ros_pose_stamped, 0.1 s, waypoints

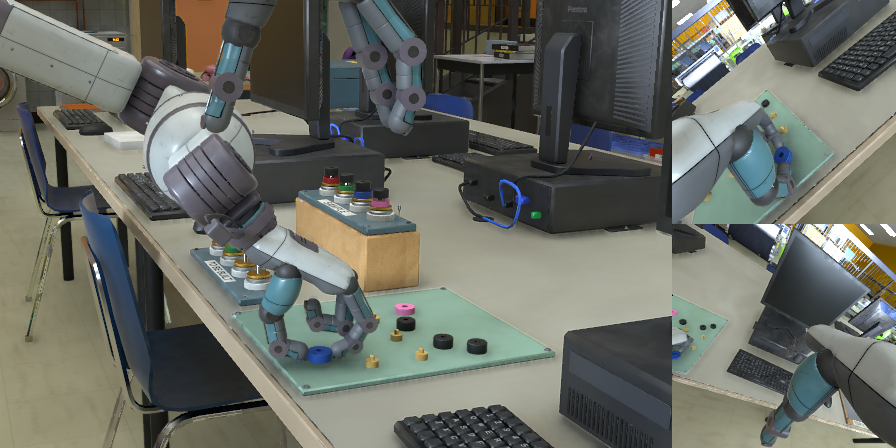R 585 -420 343, 0 0 -100, 100 0 0, 119, tips 21 -14 152, 30 130 154, 6 130 155. L 654 -104 7, 4 0 -100, -100 3 -4, 13, tips 24 -34 133, 26 -81 135, 9 -54 84. Base. Camera 459 -1159 428, 19 95 -23, 98 -20 1
right_pose: {position: {x: 0.5853, y: -0.4198, z: 0.3426}, orientation: {x: -0.707, y: -0.707, z: 0.000, w: 0.000}}
right_gripper: {position: 0.1190}
right_thumb: {thumb_x: 0.0213, thumb_y: -0.0136, thumb_z: 0.1519}
right_index: {index_x: 0.0299, index_y: 0.1296, index_z: 0.1536}
right_middle: {middle_x: 0.0057, middle_y: 0.1302, middle_z: 0.1545}
left_pose: {position: {x: 0.6537, y: -0.1040, z: 0.0067}, orientation: {x: -0.697, y: 0.716, z: -0.013, w: 0.015}}
left_gripper: {position: 0.0128}
left_thumb: {thumb_x: 0.0242, thumb_y: -0.0342, thumb_z: 0.1329}
left_index: {index_x: 0.0258, index_y: -0.0808, index_z: 0.1354}
left_middle: {middle_x: 0.0086, middle_y: -0.0542, middle_z: 0.0836}
base: {forward: 0.0000, left: 0.0000, turn_left: 0.000}

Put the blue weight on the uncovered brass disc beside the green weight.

right_pose: {position: {x: 0.5854, y: -0.4194, z: 0.3421}, orientation: {x: -0.707, y: -0.707, z: 0.001, w: 0.000}}
left_pose: {position: {x: 0.6537, y: -0.1039, z: 0.0147}, orientation: {x: -0.697, y: 0.717, z: -0.012, w: 0.015}}
left_gripper: {position: 0.0096}
left_thumb: {thumb_x: 0.0242, thumb_y: -0.0351, thumb_z: 0.1328}
left_index: {index_x: 0.0258, index_y: -0.0772, index_z: 0.1341}
left_middle: {middle_x: 0.0086, middle_y: -0.0540, middle_z: 0.0820}
base: {forward: 0.0002, left: -0.0005, turn_left: 0.000}
